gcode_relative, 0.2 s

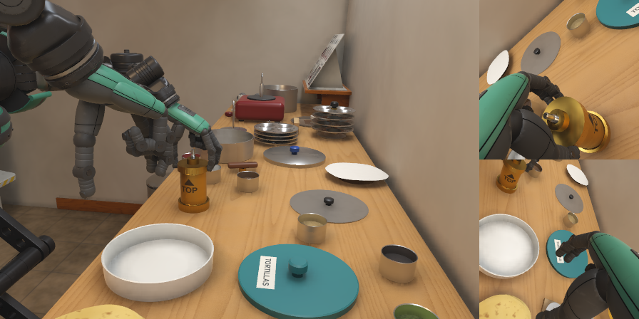R 527 -248 225, 0 -1 -100, 52 86 -1, 80, tips 15 -1 124, 24 95 125, 6 95 125, -10 40 66, -21 39 59. L 512 140 107, -1 1 -100, -100 -3 0, 64, tips 15 -8 124, 24 -87 125, 6 -87 125, -10 -40 63, -21 -39 56. Base. Camera 712 -647 384, -11 94 -31, 99 12 2

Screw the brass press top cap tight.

T1 G91 G1 X0.0 Y0.0 Z0.0 A0.0 B0.0 C0.0 S80.4
T2 G91 G1 X-0.6 Y0.3 Z0.5 A0.3 B0.4 C-21.5 S49.4
T2 M100 (index) -0.1 2.1 -1.0
T2 M100 (middle) -0.1 1.7 -1.2
T2 M100 (ring) 0.0 0.0 -1.2
T2 M100 (little) 0.5 0.0 -1.2
